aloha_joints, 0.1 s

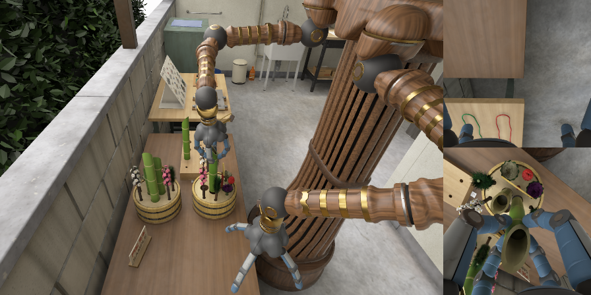R joints 8 86 -104 94 92 -81 9, 560 120 340, -12 -7 -99, 22 97 -10, 32, tips 0 -25 178, 25 0 178, 0 27 179, -27 0 178. L joints 88 92 -127 120 71 -57 80, 429 518 227, 0 -1 -100, -73 -69 0, 195, tips 0 136 159, 138 0 162, 0 -138 162, -138 0 162. Torso joints 500. Base. Camera 633 910 1004, -11 -78 -62, -99 10 5
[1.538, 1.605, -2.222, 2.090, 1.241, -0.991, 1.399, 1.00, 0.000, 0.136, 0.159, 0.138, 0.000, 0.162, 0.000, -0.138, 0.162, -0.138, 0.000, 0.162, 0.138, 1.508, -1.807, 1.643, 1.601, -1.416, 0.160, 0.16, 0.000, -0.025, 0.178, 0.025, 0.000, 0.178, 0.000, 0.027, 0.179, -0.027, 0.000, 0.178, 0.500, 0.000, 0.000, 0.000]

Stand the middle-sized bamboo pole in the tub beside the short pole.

[1.538, 1.605, -2.223, 2.090, 1.241, -0.990, 1.398, 1.00, 0.000, 0.136, 0.159, 0.138, 0.001, 0.162, 0.000, -0.138, 0.162, -0.137, 0.000, 0.161, 0.135, 1.491, -1.816, 1.635, 1.585, -1.407, 0.158, 0.09, 0.000, -0.014, 0.173, 0.010, 0.001, 0.170, 0.000, 0.009, 0.170, -0.009, 0.000, 0.169, 0.500, 0.000, 0.000, 0.000]
